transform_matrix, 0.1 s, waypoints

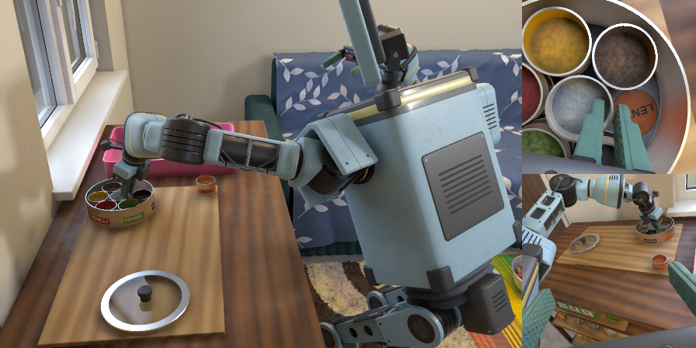R 365 -60 1196, 1 95 -30, 100 -3 -6, 110. L 587 547 881, 31 16 -94, 48 -88 1, 11. Base. Camera -639 995 1625, 70 -53 -48, -60 -80 1
right matrix: 0.062 0.998 0.009 0.365 0.301 -0.028 0.953 -0.060 0.952 -0.056 -0.302 1.196; gripper: 0.110
left matrix: 0.821 0.479 0.309 0.587 0.454 -0.878 0.156 0.547 0.346 0.012 -0.938 0.881; gripper: 0.011
base: 0.000 0.000 0.000

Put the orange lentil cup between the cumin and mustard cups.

right matrix: 0.062 0.998 0.011 0.365 0.298 -0.029 0.954 -0.061 0.952 -0.056 -0.299 1.196
left matrix: 0.821 0.479 0.309 0.583 0.453 -0.878 0.156 0.525 0.346 0.012 -0.938 0.931; gripper: 0.014
